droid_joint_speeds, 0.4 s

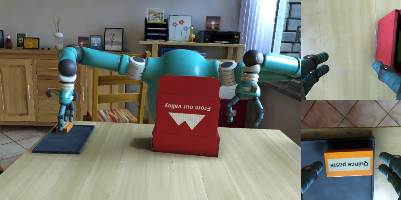R joints 107 102 -77 102 -83 86 17, 487 -455 33, -1 -9 -100, -99 -16 2, 95, tips 0 -57 146, 12 55 147, -12 56 147. L joints 102 91 -51 122 -85 86 -30, 497 257 107, 26 -9 -96, 2 -99 10, 74, tips 0 46 145, 12 -45 146, -12 -45 146. Torso joints 311. Base. Camera 1553 61 422, -96 -14 -24, -15 99 3

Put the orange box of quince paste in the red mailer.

[-0.01, 0.00, 0.00, 0.00, 0.00, -0.01, 0.00, 0.30, 0.000, 0.012, 0.000, 0.000, -0.012, 0.000, 0.000, -0.013, 0.000, 0.00, 0.00, 0.00, 0.00, 0.00, 0.00, 0.00, 0.41, 0.000, 0.000, 0.000, 0.000, 0.000, 0.000, 0.000, 0.000, 0.000, 0.000, 0.000, 0.000, 0.000]
